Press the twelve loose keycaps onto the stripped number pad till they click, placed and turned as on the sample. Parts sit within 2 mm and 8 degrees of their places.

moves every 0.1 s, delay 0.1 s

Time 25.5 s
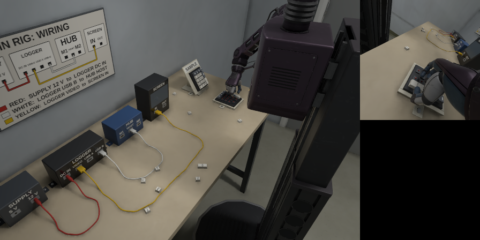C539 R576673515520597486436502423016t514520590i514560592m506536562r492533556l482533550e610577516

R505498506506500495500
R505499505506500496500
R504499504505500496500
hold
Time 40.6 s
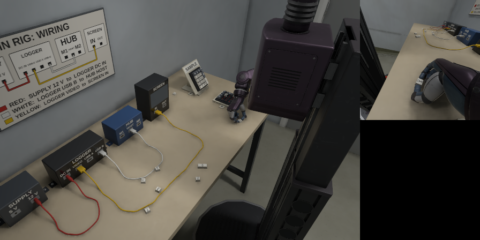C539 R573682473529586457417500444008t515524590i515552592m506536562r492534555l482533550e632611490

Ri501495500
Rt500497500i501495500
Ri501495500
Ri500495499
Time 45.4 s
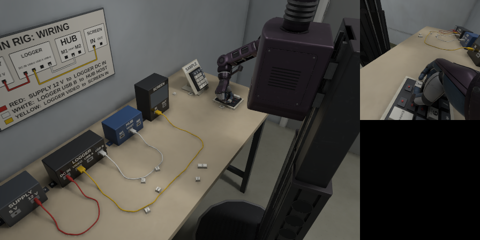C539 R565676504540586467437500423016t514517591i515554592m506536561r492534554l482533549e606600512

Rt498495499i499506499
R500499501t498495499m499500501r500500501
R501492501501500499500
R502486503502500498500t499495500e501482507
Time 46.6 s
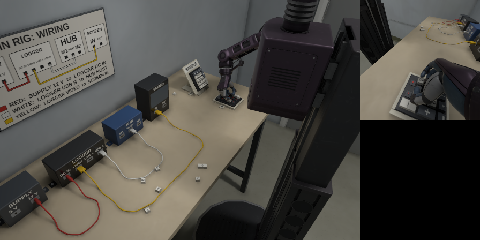C539 R568672508547585477437514423016t514519590i514560591m505536562r492534555l482533550e607592515

hold
R502503502
R504506504
R504508503
R503508501
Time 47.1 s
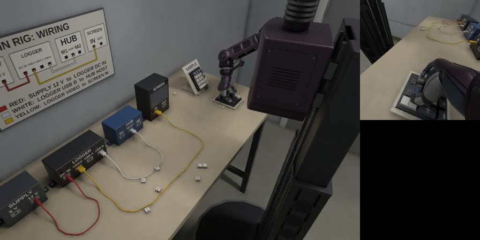C539 R569673509547585477437514423016t514519590i514560591m505536562r492534555l482533550e606593514

R502509500i500500501
R503511500
R504510500
Ri498501504
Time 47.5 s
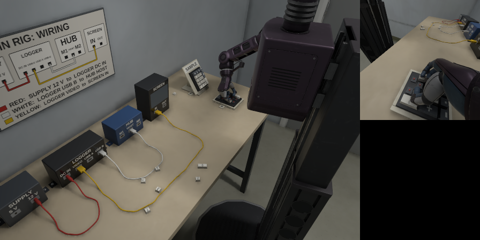C539 R569674509547585476437513423015t514519590i515558588m505536562r492534555l482533550e606595514

Ri498502505
Ri497503506
R504509501i497503507
Ri497504507
Ri497504507
R504503500499500499500i497505507
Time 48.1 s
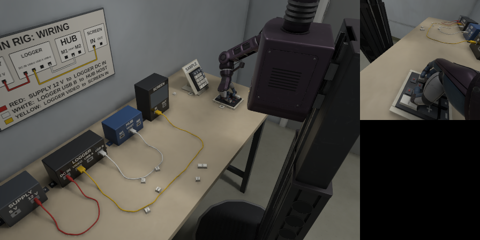C539 R569674509546586476437512423015t514519590i515557589m505536562r492534555l482533550e606595514

R502491498494500502500i496506507
R493483488492503504500i497506506
R478481472493506504500
R466485458496509503500i500498497
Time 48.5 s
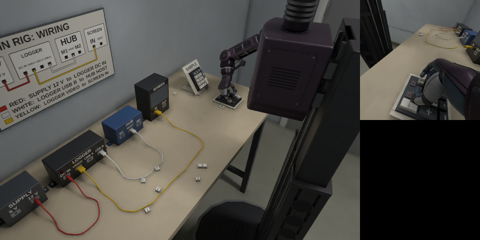C539 R568671507542585468435503424018t514519590i513563596m505536562r492534555l482533550e607593514

R461493453498511502500i501496495
R461499453499511501500
R460501453499511500500
R460501453500511500500
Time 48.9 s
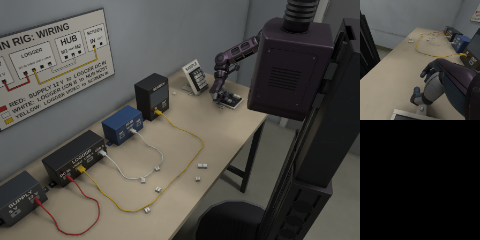C539 R551668487535585460425500434016t514519590i514559592m505536562r492534555l482533550e606596513

R459500454500512500500e488519496
R460500454500511501500
R460500453500511501500
R460500453500511501500
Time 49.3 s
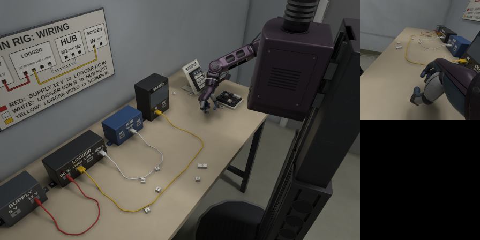C539 R538668471530585456417501444016t514519590i514559592m505536562r492534555l482533550e602602512

R460500453500512500500
R460500453500511500500
R460500453500511500500
R460500453500511501500
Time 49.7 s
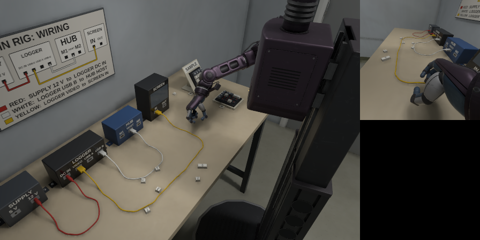C539 R522668453523585453410501457016t514519590i514559592m505536562r492534555l482533550e594613508

R461500454500512501500
R461501453500512500500
R461501453500511500500
R460501453500511500500
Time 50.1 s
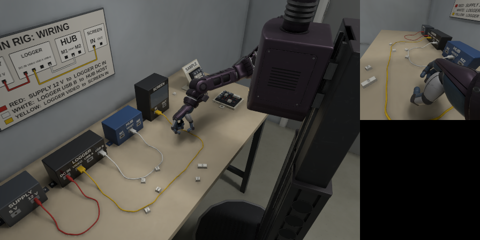C539 R505669433515585449404501472016t514519590i514559592m505536562r492534555l482533550e579628495

R461500454500511501500
R461501454500511501500
R461501454500511500500
R462501454501511500500
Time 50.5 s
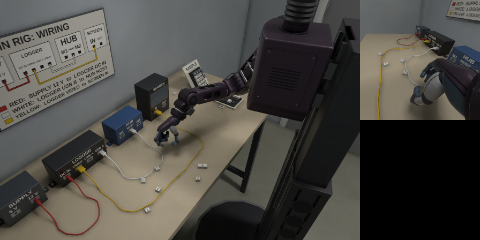C539 R489669415508584447401500486016t514519590i514559592m505536562r492534555l482533550e566638477

R462501454501511500500
R466503457501510501500
R473507464500508501500
R483512473500505500500
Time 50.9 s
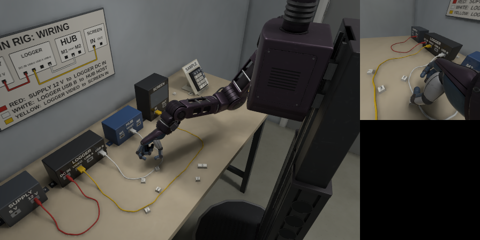C539 R477669400501584446400500498016t514519590i514559592m505536562r492534555l482533550e558641462

R492515480500503500500
R497514487
hold
R500503498
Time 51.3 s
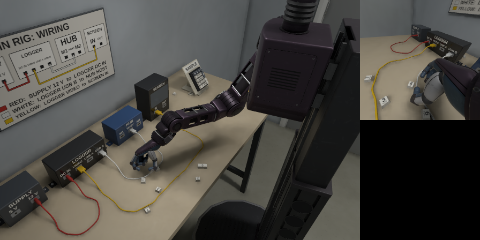C539 R473674393499584446400500502016t514519590i514559592m505536562r492534555l482533550e555641452

hold
hold
R499504496505499500500
R499508492509497500500
R498511489511496500500
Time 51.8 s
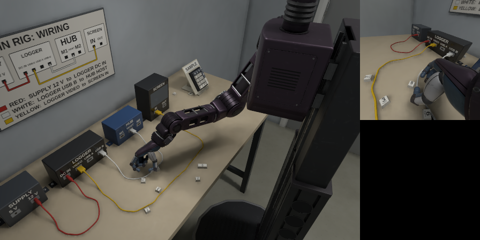C539 R473675393499585448400500501016t514519590i514559592m505536562r492534555l482533550e554641451

R498513489510496500500e488494493
R499513490507498501500e489494497
R500511493e493496499
R500507496501500500500
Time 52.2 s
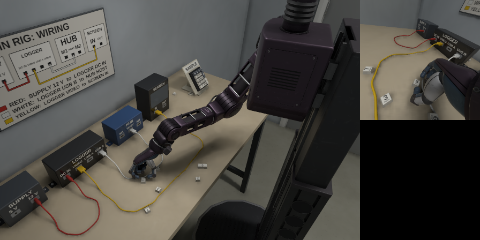C539 R472681389501591460400500497016t514519590i514559592m505536562r492534555l482533550e550639448

hold
hold
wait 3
R501501501
hold
